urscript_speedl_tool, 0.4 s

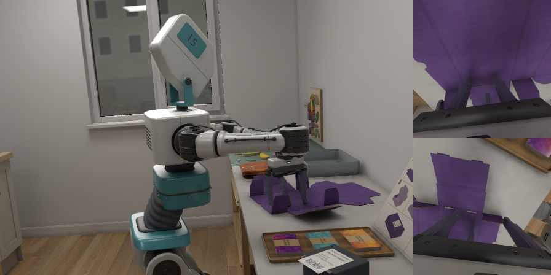R 276 506 1419, 1 100 0, -96 1 -28, 128. L 324 540 1475, 13 86 -49, 97 0 25, 60. Base. Camera 559, -1 17 99, 100 7 0

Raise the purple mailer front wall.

speedl(in_tool([0.012, -0.066, -0.056, 0.08, 0.00, 0.14]), a=5) # right
rq_move(0) # right
speedl(in_tool([0.000, 0.000, 0.000, 0.00, 0.00, 0.00]), a=5) # left
rq_move(135) # left
set_base([0.000, 0.000, 0.000])
